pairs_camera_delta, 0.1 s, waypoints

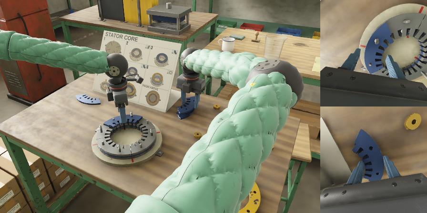R 130 -14 1167, 3 83 56, 85 27 -45, 49. L -149 31 1056, 3 83 56, 26 53 -81, 66. Base. Camera 677, -3 -83 -56

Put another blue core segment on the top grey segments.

R: position x=-2 y=-39 z=-28 rotation rx=-0.3 ry=-0.6 rz=+0.0 grip=-10 | L: position x=-3 y=-27 z=-17 rotation rx=-0.2 ry=+0.1 rz=-0.2 | base forward=+0 left=+0 turn_left=+0.0
